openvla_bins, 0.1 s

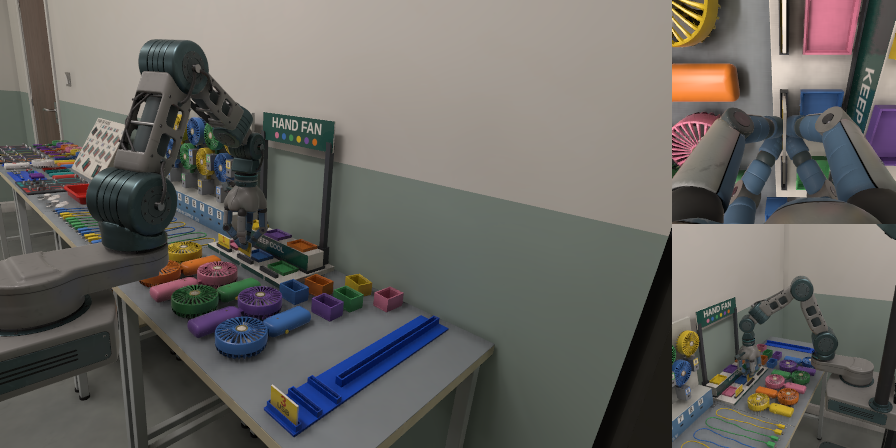R -246 50 1110, -8 95 29, 100 7 3, 2, tips 0 -10 156, 11 0 156, 0 11 157, -11 0 156. Base. Camera 464, 7 -95 -30

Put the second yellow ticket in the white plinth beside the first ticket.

128 130 129 128 128 126 0 128 128 128 128 128 128 128 128 128 128 128 128 128 128 128
